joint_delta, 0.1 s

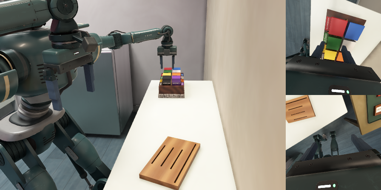R joints 130 50 -103 114 -59 97 -117, 366 -199 331, 0 0 -100, 0 -100 0, 110. L joints 128 104 -116 70 -102 97 -104, 249 712 138, 0 0 -100, 95 32 0, 55. Torso joints 313. Base. Camera 775 -619 557, -43 82 -39, 89 45 -5

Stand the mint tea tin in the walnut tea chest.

L488530605561467592511500 B500500500
